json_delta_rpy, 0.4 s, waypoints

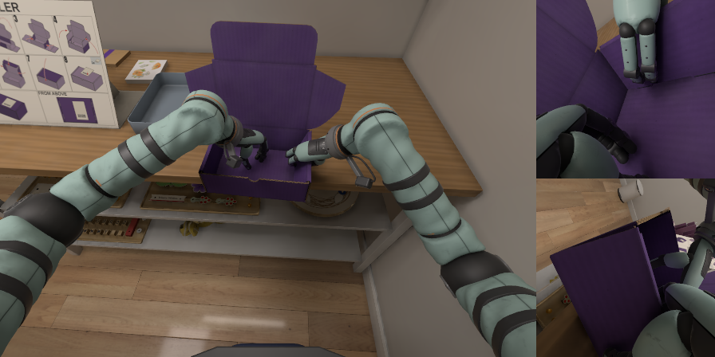R 556 -86 865, 44 -3 -90, 10 100 2, 22, tips 13 26 103, 17 63 105, 3 60 105. L 569 35 855, 0 0 -100, -70 72 0, 23, tips 13 -21 105, 18 -58 105, 4 -57 105. Base. Head 0 40. Camera 185 0 1285, 61 0 -79, 0 -100 0

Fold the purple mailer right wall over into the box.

{"right": {"position": {"x": 1.1, "y": 0.5, "z": 0.3}, "rotation": {"roll": 0.0, "pitch": -0.2, "yaw": 0.0}, "grip": 0.08, "thumb": {"thumb_x": 1.6, "thumb_y": 17.7, "thumb_z": -5.7}, "index": {"index_x": -0.1, "index_y": -11.2, "index_z": -1.8}, "middle": {"middle_x": 0.6, "middle_y": -12.5, "middle_z": -2.6}}, "left": {"position": {"x": 0.5, "y": 1.1, "z": -7.7}, "rotation": {"roll": 0.2, "pitch": 0.0, "yaw": -0.1}, "grip": 0.30, "thumb": {"thumb_x": -2.3, "thumb_y": 0.3, "thumb_z": -0.6}, "index": {"index_x": 1.0, "index_y": 0.1, "index_z": 0.0}, "middle": {"middle_x": 0.0, "middle_y": 0.1, "middle_z": 0.0}}}
